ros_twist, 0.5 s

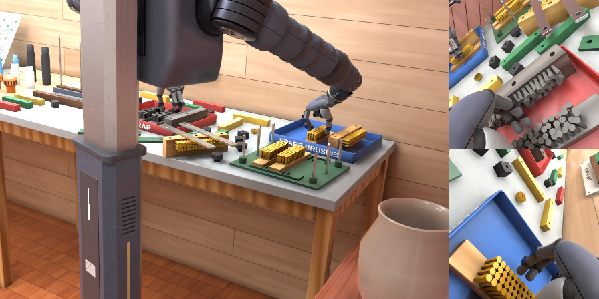R 672 -18 51, 33 7 -94, -20 98 0, 46, tips 15 16 125, 24 77 126, 7 78 125, -10 40 66, -21 39 60. L 395 430 48, 0 0 -100, -22 98 0, 37, tips 15 -22 124, 24 -73 125, 6 -74 125, -10 -43 56, -22 -42 51. Base. Camera -775 -1063 561, 66 68 -32, 73 -68 6

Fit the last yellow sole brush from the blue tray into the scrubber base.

right_twist: {linear: {x: 0.000, y: 0.000, z: 0.000}, angular: {x: 0.00, y: 0.00, z: 0.00}}
right_gripper: {position: 0.046}
right_thumb: {thumb_x: 0.000, thumb_y: 0.000, thumb_z: 0.000}
right_index: {index_x: 0.000, index_y: 0.000, index_z: 0.000}
right_middle: {middle_x: 0.000, middle_y: 0.000, middle_z: 0.000}
right_ring: {ring_x: 0.000, ring_y: 0.000, ring_z: 0.000}
right_little: {little_x: 0.000, little_y: 0.000, little_z: 0.000}
left_twist: {linear: {x: -0.019, y: -0.047, z: 0.109}, angular: {x: 0.00, y: 0.00, z: -0.41}}
left_gripper: {position: 0.040}
left_thumb: {thumb_x: 0.000, thumb_y: 0.002, thumb_z: 0.000}
left_index: {index_x: 0.000, index_y: 0.000, index_z: 0.000}
left_middle: {middle_x: 0.000, middle_y: 0.000, middle_z: 0.000}
left_ring: {ring_x: 0.001, ring_y: 0.003, ring_z: 0.016}
left_little: {little_x: 0.001, little_y: 0.004, little_z: 0.015}
cmd_vel: {linear: {x: 0.000, y: 0.000}, angular: {z: 0.000}}
